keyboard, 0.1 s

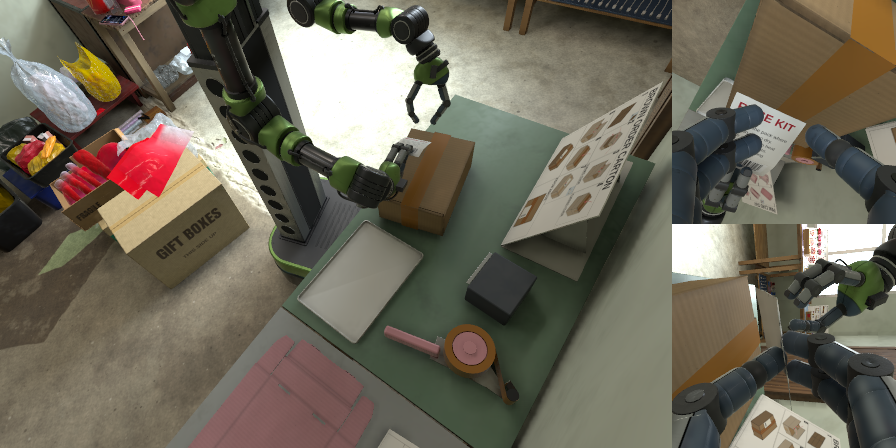R 44 814 714, 43 21 88, 10 -98 18, 0, tips 0 -6 145, 12 7 146, -12 8 146. L 108 821 837, -20 76 -62, 98 18 -10, 30, tips 0 24 145, 12 -23 147, -12 -23 147. Base. Camera 1007, -14 84 53, 99 16 0

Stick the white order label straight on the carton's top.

R> f8 k1
